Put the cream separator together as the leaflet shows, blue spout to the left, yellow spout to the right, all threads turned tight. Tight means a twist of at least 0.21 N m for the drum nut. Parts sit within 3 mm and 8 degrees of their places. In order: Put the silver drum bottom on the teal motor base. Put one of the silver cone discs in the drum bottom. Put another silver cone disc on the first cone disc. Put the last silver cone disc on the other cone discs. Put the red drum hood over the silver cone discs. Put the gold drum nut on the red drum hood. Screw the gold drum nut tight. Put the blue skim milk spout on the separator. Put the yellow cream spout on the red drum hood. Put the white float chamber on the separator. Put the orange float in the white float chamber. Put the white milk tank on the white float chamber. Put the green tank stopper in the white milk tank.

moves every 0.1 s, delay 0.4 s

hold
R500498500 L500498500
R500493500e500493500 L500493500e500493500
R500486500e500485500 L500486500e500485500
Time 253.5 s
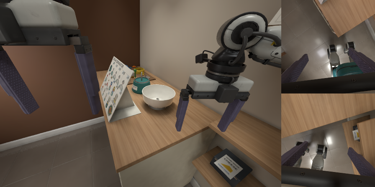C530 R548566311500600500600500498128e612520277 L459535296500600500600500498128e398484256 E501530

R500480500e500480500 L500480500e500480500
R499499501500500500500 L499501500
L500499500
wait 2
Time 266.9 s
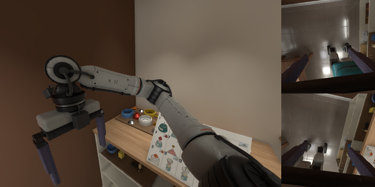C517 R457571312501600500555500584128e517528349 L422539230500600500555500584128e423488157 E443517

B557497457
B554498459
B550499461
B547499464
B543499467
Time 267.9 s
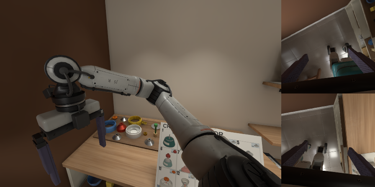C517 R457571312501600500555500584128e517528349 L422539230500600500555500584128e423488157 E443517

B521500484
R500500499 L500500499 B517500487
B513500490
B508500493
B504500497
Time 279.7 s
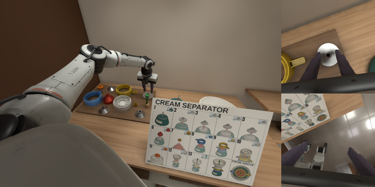C538 R590563257500600499572500431128e615521191 L516620414511596527592500461046e457533346 E543538

L500506500501500500460
L499503500500500500460
hold
L500500500500500500475
hold
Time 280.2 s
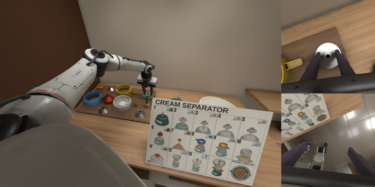C538 R590563257500600499572500431128e615521191 L516626414511595528592500461046e458536346 E543538

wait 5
L500492500500501500500
L500481500500502500500
L503467498500506500500e493482499
L506457494500511500500e490477498
L511453489500513500500
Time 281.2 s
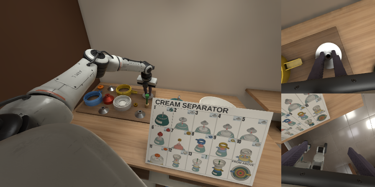C538 R590563257500600499572500431128e615521191 L516627414511595528592500461023e458537346 E543538

L516455483499514500500
L522460477499515500500
L527465471500515500500
L530472467500515500500e505484497
L533478465499515500500e511486497
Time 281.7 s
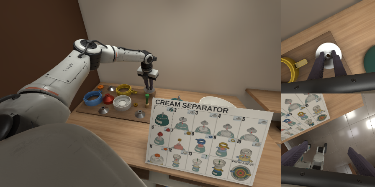C538 R590563257500600499572500431128e615521191 L519609412516595526585500448023e453528345 E543538

L534483464499513500500e512490497
L535486463500512500500e514491497
L535488462500513500500e516493497
L535489462500513500500e518493496
L532492465500513500500e518495496
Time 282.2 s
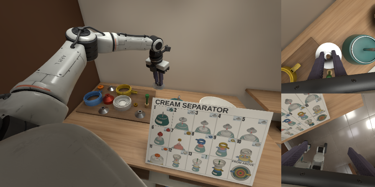C538 R590563257500600499572500431128e615521191 L533591395522596520567500426023e454519344 E543538

L528497470500513499500e515497497
L519504479499510499500
L510509488499506500500
L504507496
hold
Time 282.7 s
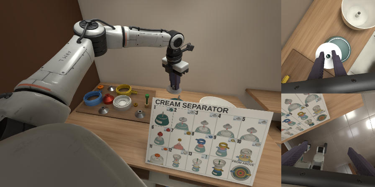C538 R590563257500600499572500431128e615521191 L552585375525596514547501412023e463515342 E543538

L500499500
hold
hold
hold
L501507501501500500500
